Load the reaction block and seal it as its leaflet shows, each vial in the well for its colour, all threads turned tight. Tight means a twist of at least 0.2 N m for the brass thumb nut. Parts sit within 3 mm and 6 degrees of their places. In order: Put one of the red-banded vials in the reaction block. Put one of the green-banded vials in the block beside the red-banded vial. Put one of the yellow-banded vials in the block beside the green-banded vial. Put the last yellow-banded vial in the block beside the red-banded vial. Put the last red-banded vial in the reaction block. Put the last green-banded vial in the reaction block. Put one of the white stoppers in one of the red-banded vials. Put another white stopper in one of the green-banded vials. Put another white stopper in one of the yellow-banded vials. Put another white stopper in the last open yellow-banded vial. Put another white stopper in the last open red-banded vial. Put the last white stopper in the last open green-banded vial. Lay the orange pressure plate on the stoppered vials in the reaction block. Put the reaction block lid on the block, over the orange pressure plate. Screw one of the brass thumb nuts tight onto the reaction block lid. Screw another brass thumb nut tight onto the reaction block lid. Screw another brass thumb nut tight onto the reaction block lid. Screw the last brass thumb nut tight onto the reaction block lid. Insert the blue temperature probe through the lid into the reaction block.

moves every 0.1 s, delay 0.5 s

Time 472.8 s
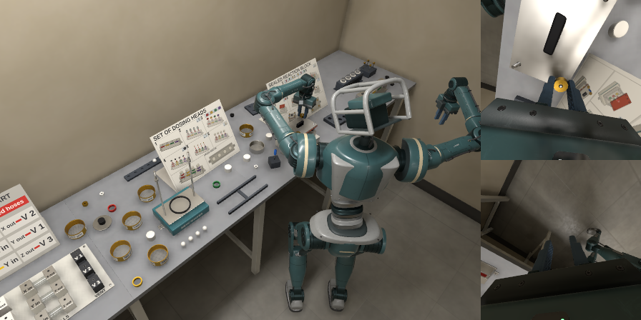C545 R751770593500600500514500401033e750736520 L584784621500600499425500566025e528728571

L500499500501559500500
L500499500501559500500
L500499500501559500500
L500499500501559500500e499500499
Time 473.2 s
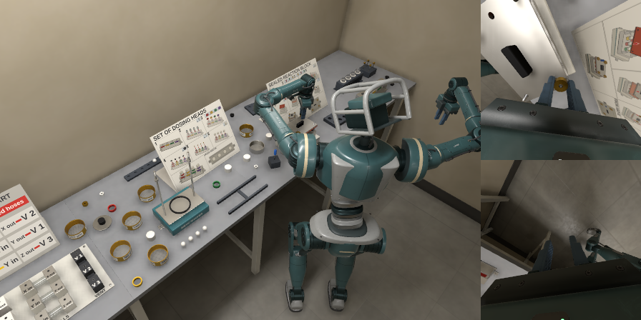C545 R751771592500600500514500401033e750736520 L584784621500600500503500600025e528730571

L500499500501560500500
L500499500501559500500
L500499500501559500500
L500499500501545500500
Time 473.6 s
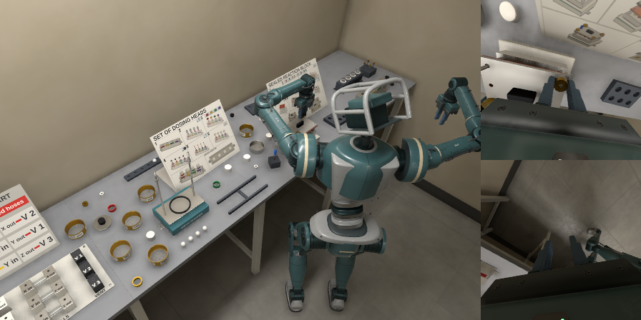C545 R751771592500600500514500401033e750736520 L584784621500600499579500561024e527732571

L500499500500522500500
L500499500500506500500
L500499500500501500504
hold
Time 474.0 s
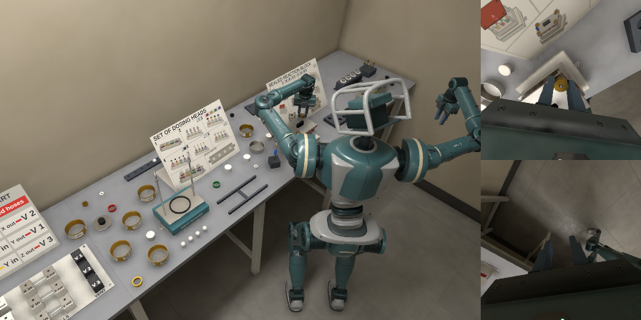C545 R751771592500600500514500401033e750737520 L584784621500600499597500476024e527733571

hold
hold
hold
hold
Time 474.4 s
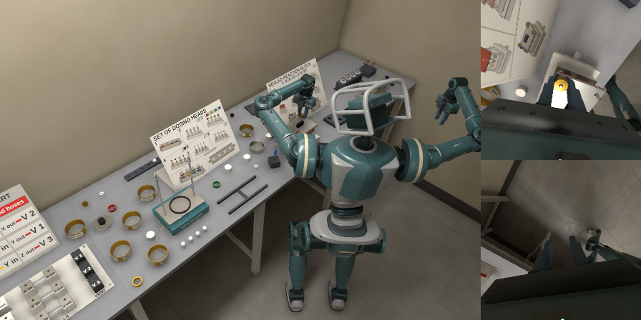C545 R751771592500600500514500401033e750736520 L584784621500600500580500439024e527734571

hold
hold
L500498500
hold
hold
L500498500500500500510
L500498500500500500508
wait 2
L500501500500487500500
L500501500500465500500
L500500499499451500500e500494499
L500500499499446499500
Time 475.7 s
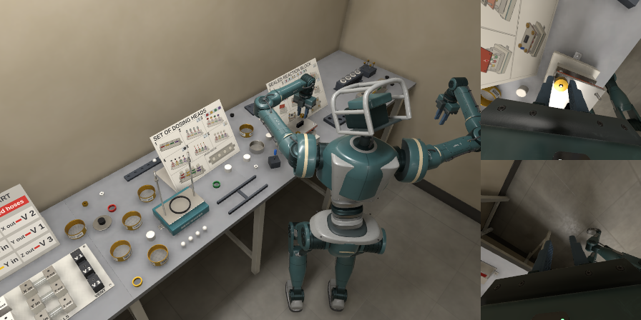C545 R751770592500600500514500401033e750736520 L584784621500600500579500439034e527734571

L500500500500445500500
L499500500499445500500
L500500500499446500500
L500500500500445500500
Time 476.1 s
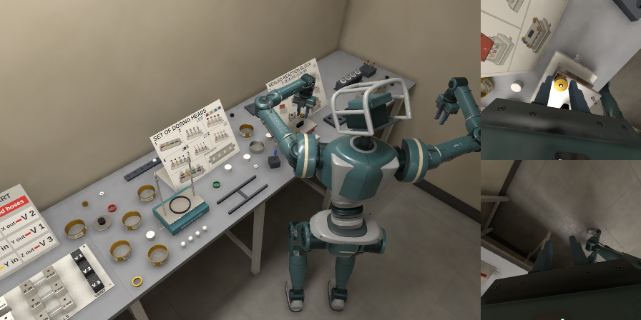C545 R751771592500600500514500401033e750736520 L584784621500600500592500460032e527733571

L501500500500445500500e500495499
L500500500499445499500
L500500500499446500500
L499500500500445500500
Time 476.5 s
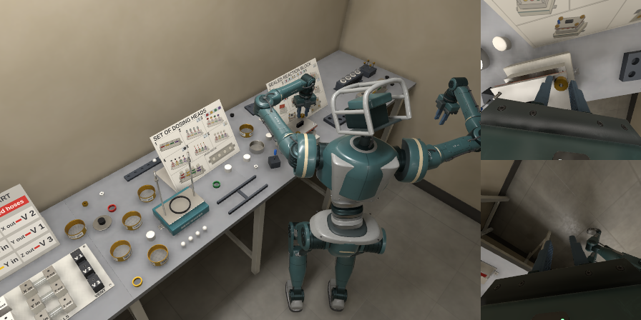C545 R751771592500600500514500401033e750736520 L584784621500600500592500540032e527732571

L500499500500445500500e501493499
L500500500499445500500
L500500500499445500500
L500500500500446500500
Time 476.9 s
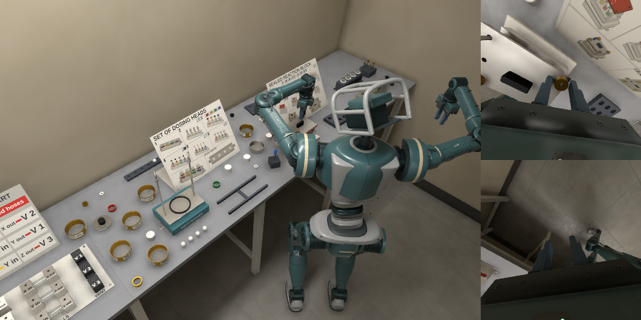C545 R751770592500600500514500401033e750736520 L584784621500600499533500594032e527730571

L500500500500446500500
L500500500499445500500e501494499
L500500500499445500500
L500499500500446500500
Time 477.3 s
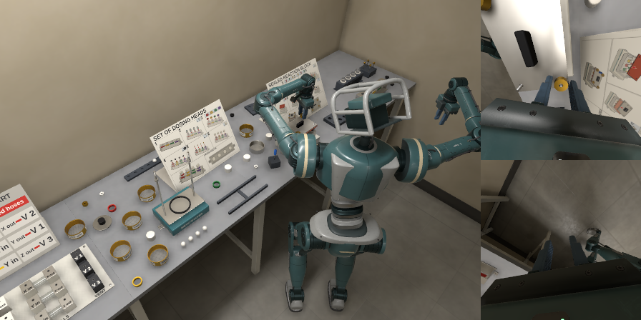C545 R751771592500600500514500401033e750737520 L584784621500600500452500588032e528728571

L500500500500446500500
L500500500499445500500e502493499
L500500500499444500500
L500500500499446500500
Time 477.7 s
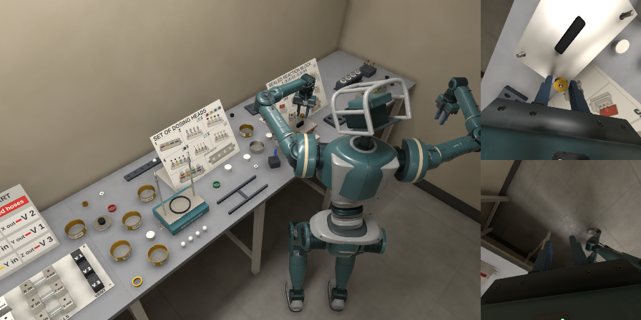C545 R751770592500600500514500401033e750736520 L584784621500600499403500525032e528726570

L500500500500458500486
L500500500500479500500
hold
hold
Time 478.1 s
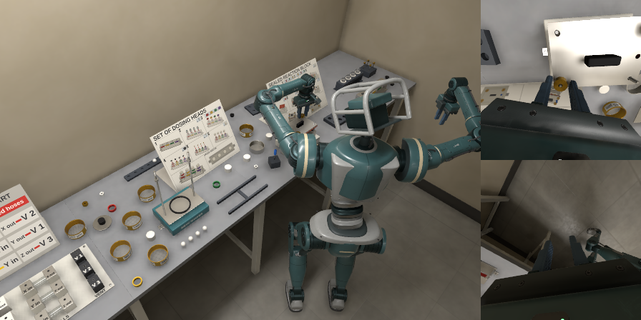C545 R751770592500600500514500401033e750736520 L584784621500600500416500445032e529724570

L500500499500513500500
L500500499500535500492
L500500499500550500500
L500500499501555500500e500503501
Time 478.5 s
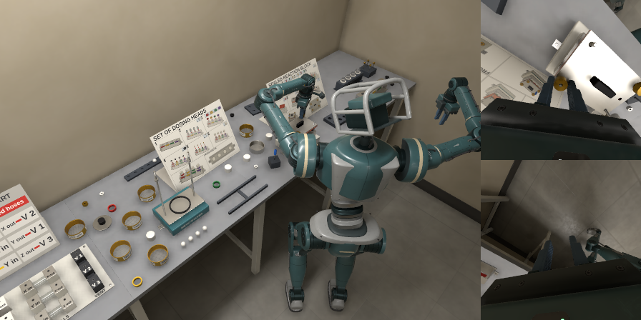C545 R751771592500600500514500401033e750736520 L584783621500600500461500408026e529722570

L500500499501556500500
L500500499501555500500
L500500499501556500500
L500500499501557500500
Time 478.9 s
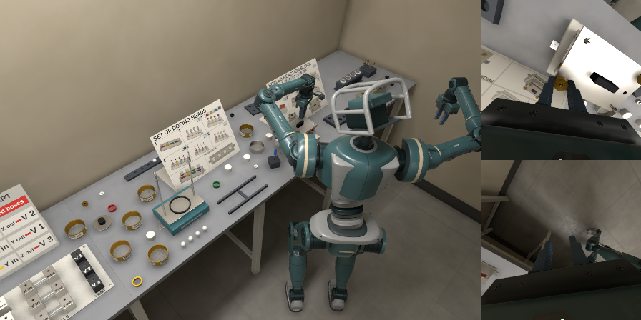C545 R751771593500600500514500401033e750736520 L584783621500600500441500419025e529723570

L500500499500555500500
L500500499500556500500
L500500500500555500500e499503500
L500500500501555500500
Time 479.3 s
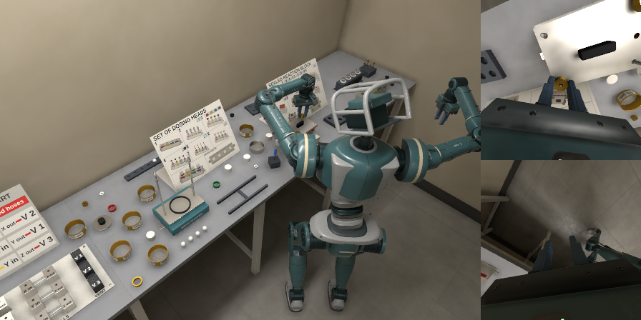C545 R751771593500600500514500401033e750737520 L584783621500600500401500487025e528725570

L500500500501556500500
L500500500501555500500
L500500500501556500500
L500500500501555500500e500500500
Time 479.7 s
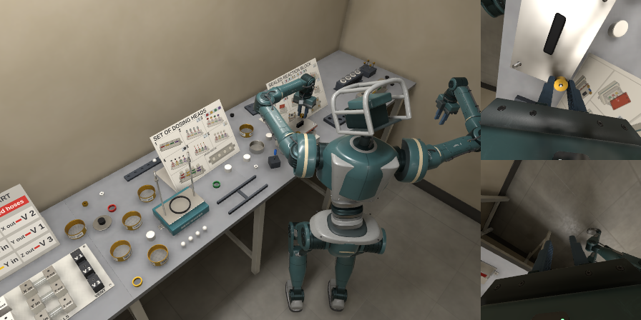C545 R751771593500600500514500401033e750736520 L584784621500600500424500565025e528728571

L500500500501555500500
L500500500501556500500
L500500500501548500500
L500500500501531500500
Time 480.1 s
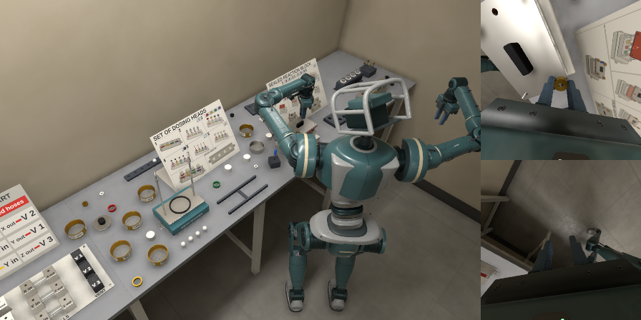C545 R751771593500600500514500401033e750736520 L584784621500600499497501600025e528730571

L500500500500497500500
hold
hold
hold
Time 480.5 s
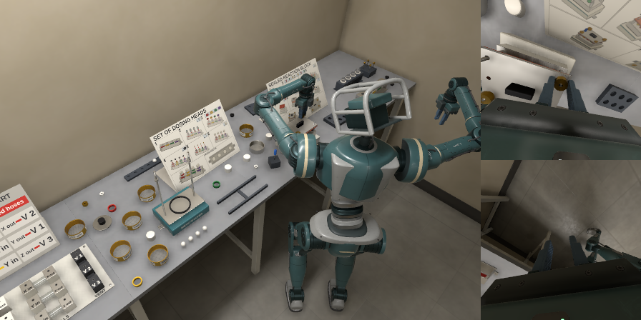C545 R751771592500600500514500401033e750736520 L584784621500600499572500569024e528731571

hold
L500500500500499500510
hold
hold
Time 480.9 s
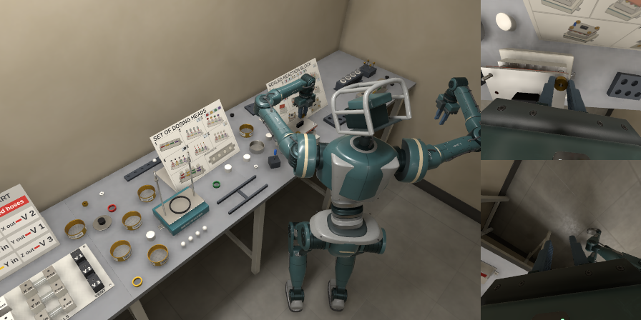C545 R751771592500600500514500401033e750736520 L584784621500600500581500559024e528731571

hold
L500499500
L499490500
L496479501501499500504
L482482502503495502500
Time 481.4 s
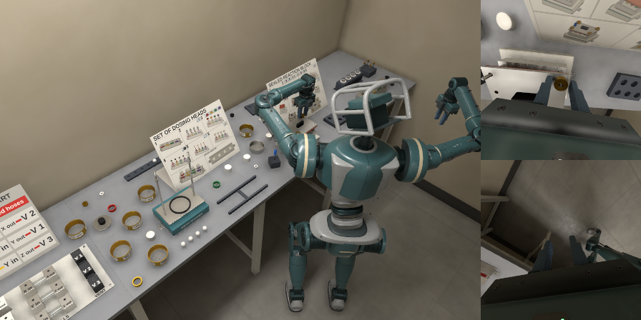C545 R751771592500600500514500401033e750736520 L584784621500600500580500559033e528731571

L464493502506491505500
L453503501507490506500
L450505498507490506500
L450506495506490506500e471501478
L450507494505490506500e472501476
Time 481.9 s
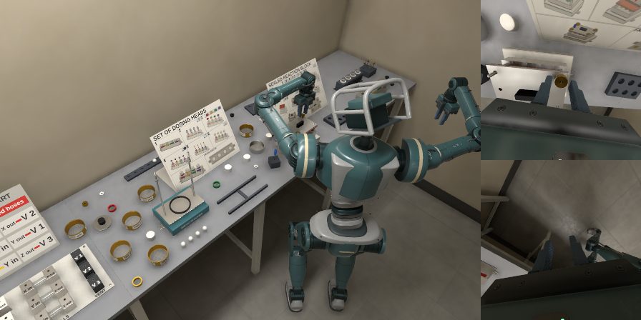C545 R751771592500600500514500401033e750736520 L583779621500600500580500560037e527730571

L449508496504491506500e475504477
L450509498504493505500e478507479
L451511501503494504500e481506480
L451513505502496504500
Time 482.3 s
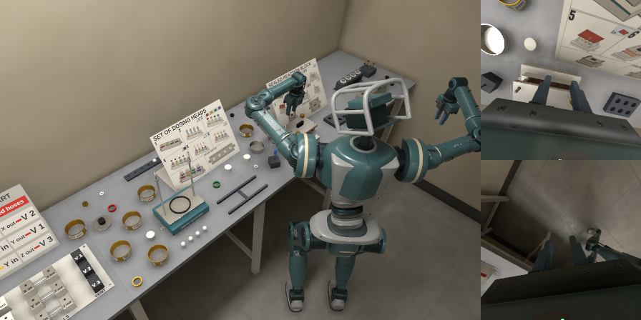C545 R751771592500600500514500401033e750736520 L565778621491599509571500571037e516729563

L453515510502497503500
L455516513
L456517515500499501500
L455517516500499501500
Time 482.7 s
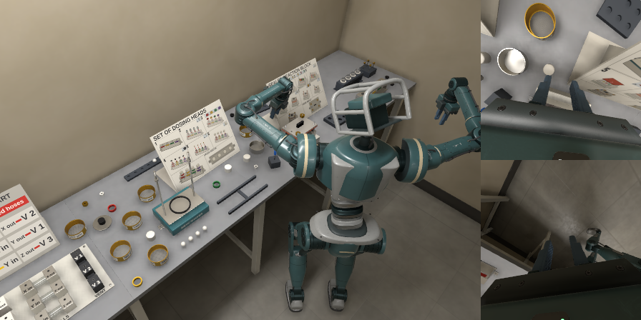C545 R751770592500600500514500401033e750736520 L543782619482597514561500579037e505731553

L456516516501499501500
L456516517502498502500
L457516517502497503500
L458516517502495504500
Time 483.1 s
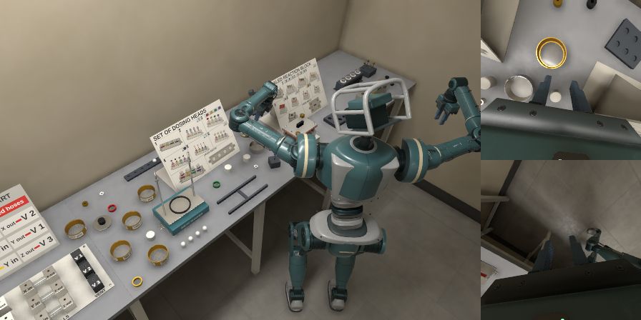C545 R751771592500600500514500401033e750737520 L522788622478596516557500582037e499734547

L460515518503494505500
L461514517504493505500
L467511515504494505500
L476508511503495505500
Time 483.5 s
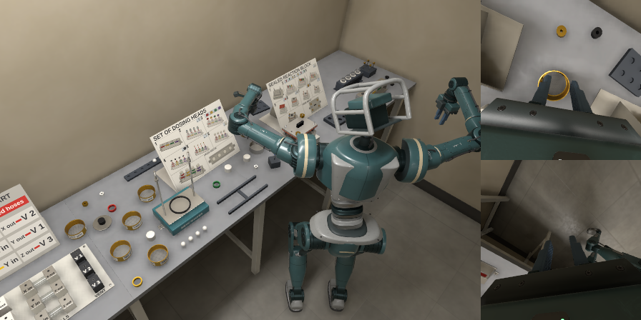C545 R751770592500600500514500401033e750737520 L503796629476596516555500583037e499738547

L487504507
L496501503501499501500
hold
hold
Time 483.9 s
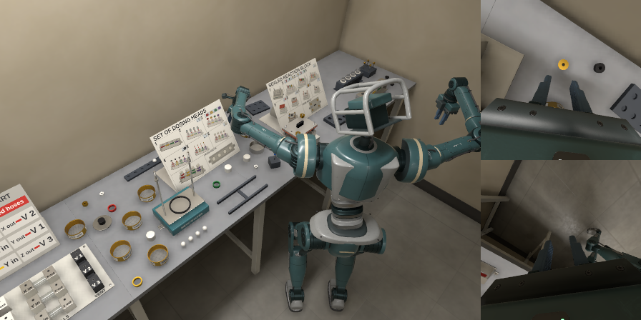C545 R751771592500600500514500401033e750737520 L484802636469593517548500588037e503742552

hold
hold
hold
L501501501
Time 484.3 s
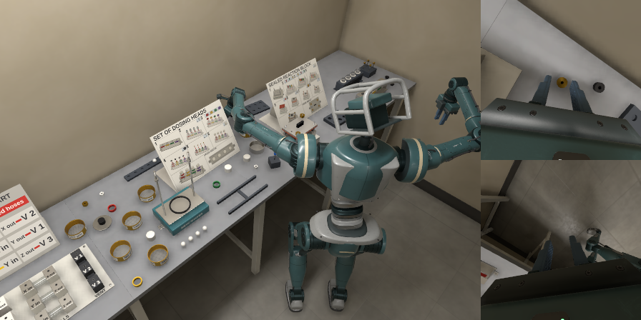C545 R751771592500600500514500401033e750737520 L478804639464592518543500590037e505743556

hold
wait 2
L501506501500494500500
L502511502500489500500
L502516503499487500500
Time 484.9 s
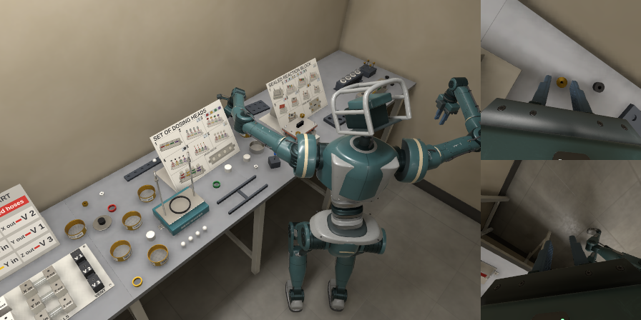C545 R751771592500600500514500401033e750737520 L478805639464591518543500590037e505743556

L501517502499488500500
L501518501500493500500
L501516500
L500510500
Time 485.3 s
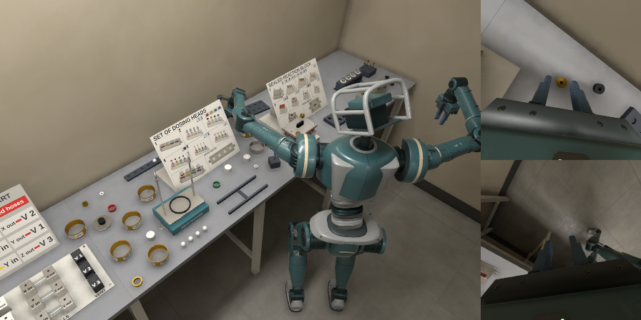C545 R751770592500600500514500401033e750737520 L478806640463591516538500593037e506744557

hold
L500500500
L500500500500500500481
L500500500
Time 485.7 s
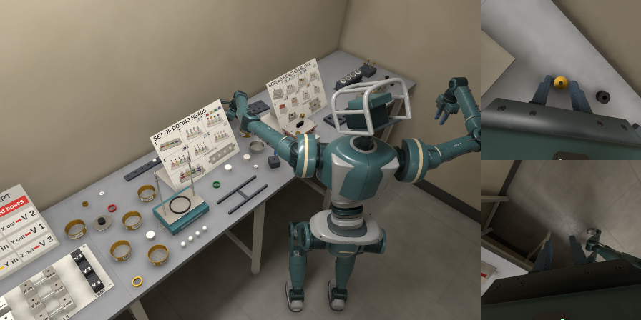C545 R751771592500600500514500401033e750737520 L479814640461592510525500597037e513748562

hold
hold
hold
L500500500500500500492
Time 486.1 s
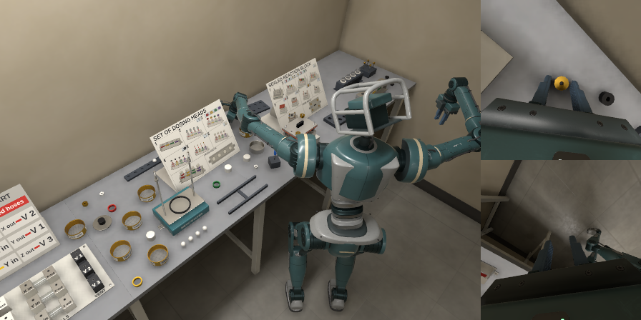C545 R751771592500600500514500401033e750737520 L479815640461592510525500597036e513750563

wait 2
L503489498
L508478495500499500500
Re500500500 L519474488500497500500e485478487
L530477481500495500500
L535479478500495500500
L536480478500495500500
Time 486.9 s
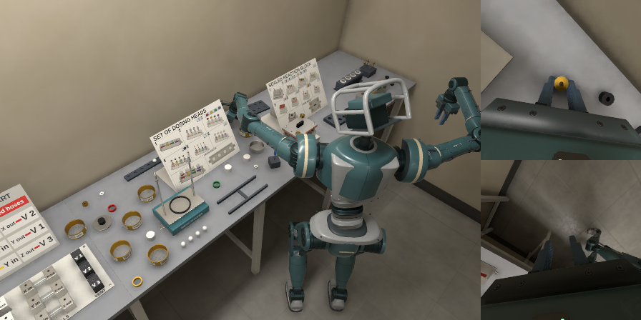C545 R751771592500600500514500401033e750737520 L479815640461591510525500597025e513749563

L537481478499495500500
L538481478499496500500
L538481479
L538482480500498499500
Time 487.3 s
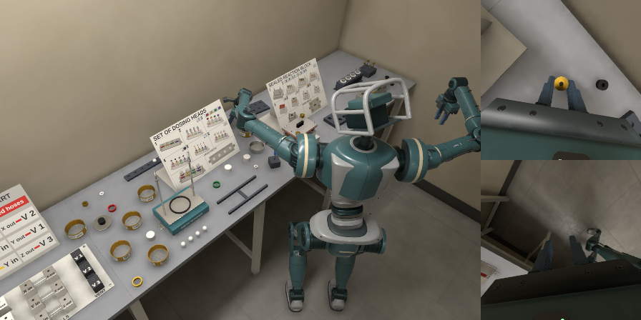C545 R751770592500600500514500401033e750737520 L487806636460591509521500598025e507742557

L539482481
L539482481
L539483481499499500500
L539483480
